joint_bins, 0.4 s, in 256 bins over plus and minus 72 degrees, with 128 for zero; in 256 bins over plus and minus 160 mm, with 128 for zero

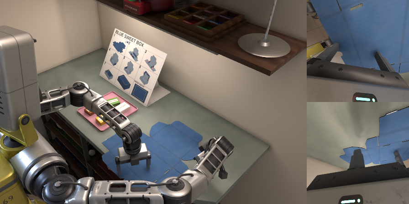R joints 94 49 -108 63 -53 64 -79, 575 -299 75, 17 46 -87, -98 16 -11, 0. L joints 85 -6 -99 80 -93 81 -33, 378 -112 20, 0 1 -100, 87 -49 0, 110. Torso joints 329. Base. Camera -79 -704 983, 54 56 -63, 72 -69 0

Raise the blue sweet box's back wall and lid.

113 117 134 98 157 139 172 1 132 128 122 142 113 124 145 255 128 128 128 128
